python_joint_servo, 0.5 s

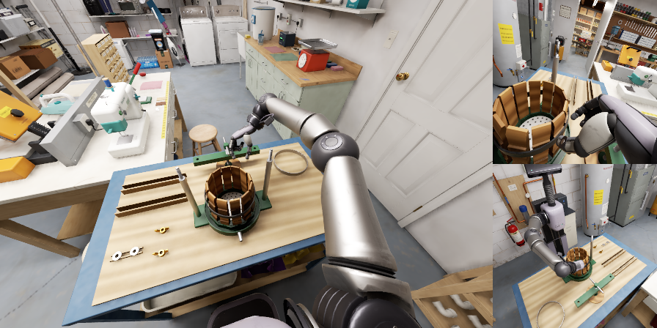R joints 106 28 56 46 -17 -89 -53, 544 -119 1079, -52 13 -85, 31 95 -4, 21, tips 13 16 104, 12 62 105, 5 37 63, -8 34 56. Torso joints 828. Base. Head -16 47. Camera 129 -23 1500, 65 -18 -74, -27 -96 0
arm.servo_j([1.844, 0.491, 0.981, 0.800, -0.290, -1.555, -0.919])
arm.gripper.move(0.021)
arm.move_thumb(0.013, 0.016, 0.104)
arm.move_index(0.012, 0.062, 0.105)
arm.move_middle(0.005, 0.037, 0.063)
arm.move_ring(-0.008, 0.034, 0.056)
torso.move(0.828)
base.move(0.000, 0.000, 0.000)
head.move(-0.276, 0.824)

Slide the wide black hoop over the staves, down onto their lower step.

arm.servo_j([1.825, 0.639, 0.951, 1.095, -0.255, -1.222, -0.815])
arm.move_middle(0.006, 0.037, 0.063)
